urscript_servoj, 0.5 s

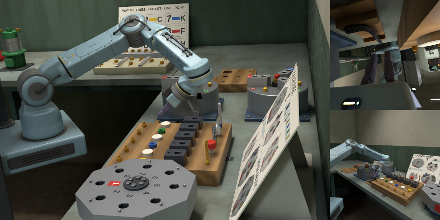R joints 3 67 -64 88 -10 127 96, 420 -265 63, -55 43 -72, -62 -79 0, 18. Torso joints 458. Base. Camera -163 -1643 622, 37 86 -35, 90 -42 -9
servoj([0.0479, 1.1650, -1.1201, 1.5342, -0.1690, 2.2201, 1.6748])
rq_move(192)
set_torso([0.458])
set_base([0.000, 0.000, 0.0000])

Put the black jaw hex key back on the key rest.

servoj([0.1311, 0.9008, -1.0616, 1.4488, -0.5701, 2.4436, 1.5871])
rq_move(7)
set_base([0.000, 0.000, 0.0001])
